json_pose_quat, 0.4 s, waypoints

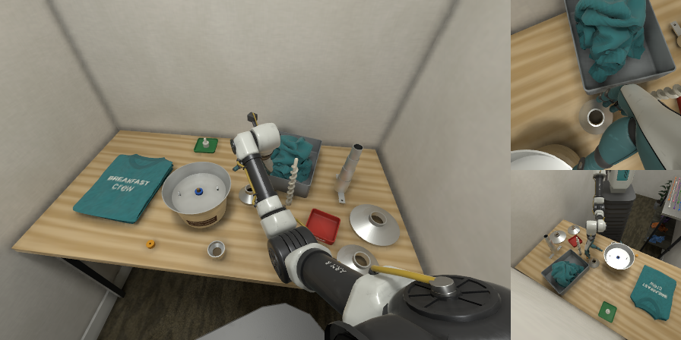R 602 -230 167, 29 56 -77, 18 -83 -54, 96, tips 15 -12 123, 21 106 124, 4 106 125, -13 103 122, -27 99 105. Base. Head -23 46. Camera 67 -35 750, 64 -27 -72, -39 -92 0
{"arm": {"position": [0.602, -0.230, 0.167], "rotation": [0.293, -0.940, -0.042, -0.168], "gripper": 0.096, "thumb": [0.015, -0.012, 0.123], "index": [0.021, 0.106, 0.124], "middle": [0.004, 0.106, 0.125], "ring": [-0.013, 0.103, 0.122], "little": [-0.027, 0.099, 0.105]}, "base": [0.000, 0.000, 0.000], "head": [-0.399, 0.799]}

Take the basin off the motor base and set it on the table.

{"arm": {"position": [0.611, -0.221, 0.173], "rotation": [0.317, -0.933, -0.046, -0.166], "gripper": 0.072, "thumb": [0.015, 0.005, 0.124], "index": [0.021, 0.089, 0.125], "middle": [0.004, 0.095, 0.125], "ring": [-0.013, 0.094, 0.122], "little": [-0.028, 0.093, 0.107]}, "head": [-0.397, 0.799]}
